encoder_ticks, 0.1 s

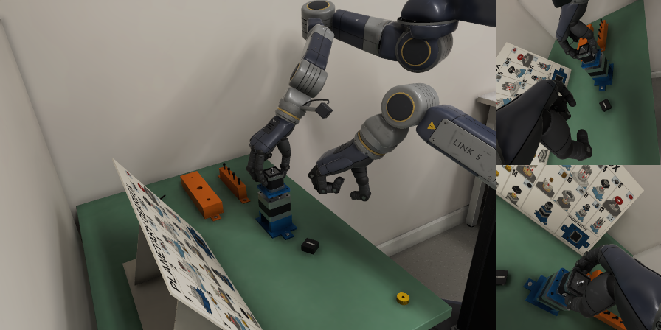R joints 66 98 -102 114 59 -53 62, 483 -248 141, 0 0 -100, 100 1 0, 36, tips 15 20 124, 23 71 125, 6 71 125, -10 42 56, -22 41 51. L joints 20 70 -73 103 59 -76 21, 437 -56 171, 0 0 -100, -57 82 0, 27, tips 16 -18 107, 16 -76 108, 6 -44 74, -10 -40 66, -22 -39 60. Torso joints 558. Base. Camera 845 470 607, -34 -81 -47, -90 43 -9
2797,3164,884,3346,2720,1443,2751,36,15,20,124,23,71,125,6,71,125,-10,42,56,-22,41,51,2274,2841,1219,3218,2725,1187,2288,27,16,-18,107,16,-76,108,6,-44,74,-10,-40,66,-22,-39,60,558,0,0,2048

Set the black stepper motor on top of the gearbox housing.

2802,3157,880,3347,2707,1454,2748,21,17,41,119,23,61,123,6,60,122,-10,42,57,-21,41,51,2275,2841,1219,3219,2724,1187,2288,27,16,-18,107,16,-76,108,6,-44,74,-10,-40,66,-21,-39,60,559,0,0,2048
